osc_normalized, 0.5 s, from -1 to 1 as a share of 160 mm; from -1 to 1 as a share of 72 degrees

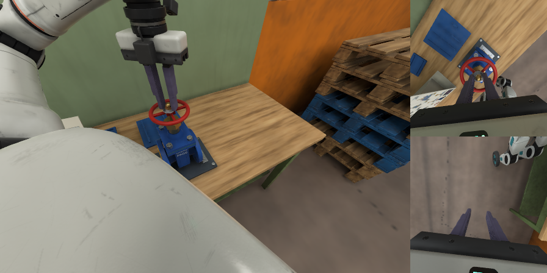R 382 -588 1128, 0 0 -100, 40 92 0, 45. L 309 338 1095, -1 0 -100, 46 -89 0, 26. Base. Head 40 49. Camera 130 50 1324, 50 43 -75, 64 -76 0

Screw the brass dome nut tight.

[0.000, 0.000, 0.000, 0.000, 0.000, 0.000, 0.29, 0.000, -0.001, 0.000, 0.006, 0.002, 0.801, 0.59, 0.000, 0.000, 0.000, 0.000, 0.000]
